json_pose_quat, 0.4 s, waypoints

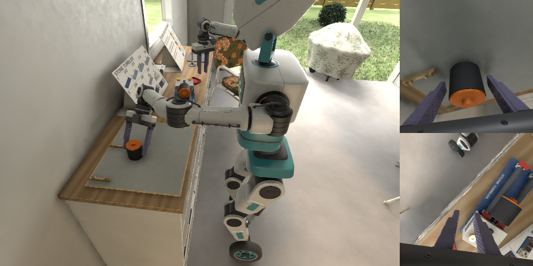R 340 -430 177, 0 0 -100, 82 57 0, 32. L 588 149 47, 15 55 -82, -96 27 0, 90. Base. Camera 239 837 750, 6 -76 -64, -99 -10 2
{"right": {"position": [0.340, -0.430, 0.177], "rotation": [0.000, 0.462, 0.887, 0.002], "gripper": 0.032}, "left": {"position": [0.588, 0.149, 0.047], "rotation": [0.239, -0.576, 0.760, 0.183], "gripper": 0.090}, "base": [0.000, 0.000, 0.000]}

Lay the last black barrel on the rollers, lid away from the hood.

{"left": {"position": [0.588, 0.149, 0.046], "rotation": [0.238, -0.579, 0.758, 0.183], "gripper": 0.050}}
